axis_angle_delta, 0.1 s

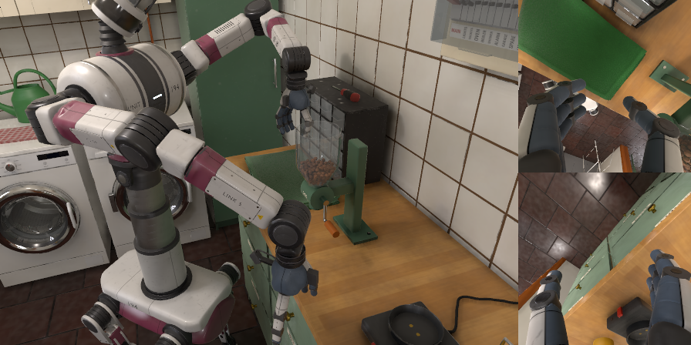R 674 -241 964, 0 0 -100, 0 100 0, 126, tips 0 -75 145, 23 74 147, 0 74 147, -23 74 147. L 452 297 1137, -3 2 -100, 94 -33 -3, 55, tips 0 37 145, 23 -36 147, 0 -36 147, -23 -36 147. Camera 920 -774 1640, -43 76 -49, 88 47 -6

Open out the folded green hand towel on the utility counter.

right position: 0.0 0.0 0.0
left position: -0.4 -3.1 -4.3; rotation: -0.01 0.07 -1.00 9.5; gripper: 5.6; thumb: 0.0 0.0 0.0; index: 0.0 0.0 0.0; middle: 0.0 0.0 0.0; ring: 0.0 -0.1 0.0
